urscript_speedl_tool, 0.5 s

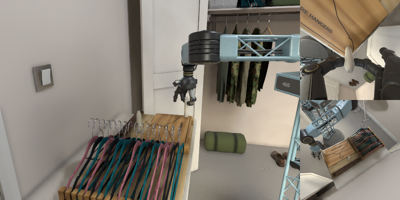R 223 421 1274, -1 100 5, -37 -5 93, 20, tips 0 -25 157, 30 95 176, 0 19 159, -30 95 176. Base. Camera 541, 0 30 96, 100 1 0

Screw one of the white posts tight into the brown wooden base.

speedl(in_tool([-0.006, 0.000, 0.001, 0.02, -0.08, 1.47]), a=5)
rq_move(246)
set_thumb([0.000, 0.000, 0.000])
set_index([0.000, 0.000, 0.000])
set_middle([0.000, 0.000, 0.000])
set_ring([0.000, 0.000, 0.000])
set_base([0.000, 0.000, 0.000])
